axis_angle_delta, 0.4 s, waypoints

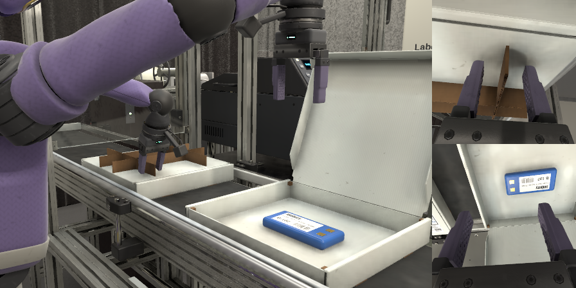R 403 -289 281, 0 0 -100, 0 100 0, 68. L 419 199 69, 0 32 -95, -100 0 0, 40. Camera -92 -702 326, 62 76 -19, 78 -63 0

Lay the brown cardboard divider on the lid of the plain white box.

right position: 0.0 0.0 0.0; rotation: -0.41 -0.91 -0.08 0.1
left position: 0.0 -2.7 5.2; rotation: -0.33 0.89 -0.32 0.2; gripper: 6.8
